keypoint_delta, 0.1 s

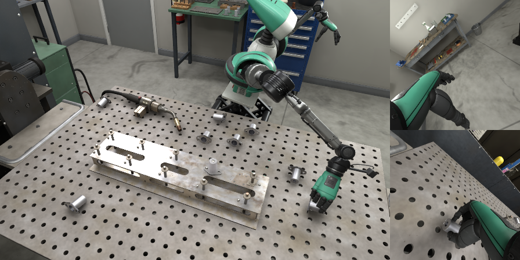R 470 873 598, -6 100 0, -56 -3 -83, 13, tips 15 26 124, 18 65 125, 6 43 67, -10 40 60, -21 40 54. L 830 690 1688, 0 100 0, -92 0 39, 96, tips 15 12 123, 21 -106 124, 4 -106 125, -13 -107 122, -28 -104 102. Base. Camera 916, 0 64 77, 100 0 0

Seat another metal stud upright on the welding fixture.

R489488515521498463534498486t503527491i501475490m500500497r500501499l500500499 L500500500
